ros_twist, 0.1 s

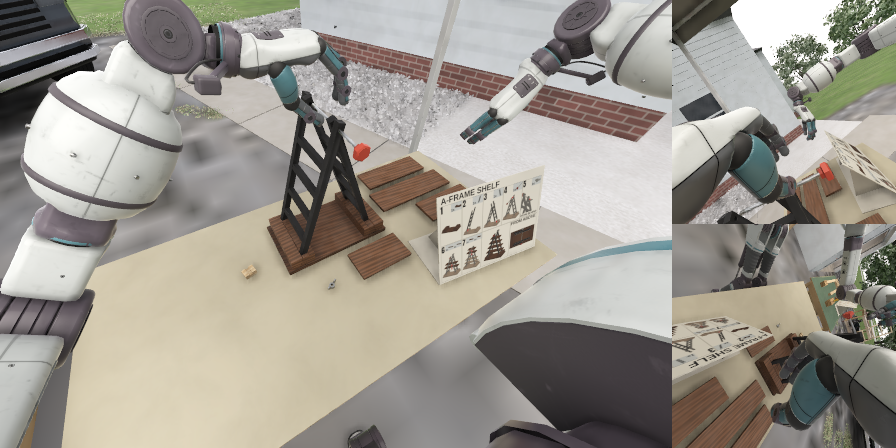R 530 -689 1119, 48 -8 -87, -22 95 -21, 44, tips 21 25 153, 29 90 155, 6 90 154. L 580 -249 1262, -1 -53 -85, -1 85 -53, 36, tips 21 -30 153, 30 -87 154, 5 -86 154. Base. Head -29 50. Camera 164 -37 1473, 56 -31 -77, -48 -88 0

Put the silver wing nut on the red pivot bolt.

right_twist: {linear: {x: 0.000, y: 0.000, z: 0.000}, angular: {x: 0.00, y: 0.00, z: 0.00}}
right_gripper: {position: 0.044}
right_thumb: {thumb_x: 0.000, thumb_y: 0.000, thumb_z: 0.000}
right_index: {index_x: 0.000, index_y: 0.000, index_z: 0.000}
right_middle: {middle_x: 0.000, middle_y: 0.000, middle_z: 0.000}
left_twist: {linear: {x: 0.000, y: 0.000, z: 0.000}, angular: {x: 0.00, y: 0.00, z: 0.00}}
left_gripper: {position: 0.050}
left_thumb: {thumb_x: -0.010, thumb_y: 0.130, thumb_z: 0.010}
left_index: {index_x: -0.030, index_y: -0.142, index_z: 0.013}
left_middle: {middle_x: 0.000, middle_y: 0.150, middle_z: -0.130}
cmd_vel: {linear: {x: 0.000, y: 0.000}, angular: {z: 0.00}}
head: {pan: 0.00, tilt: 0.00}
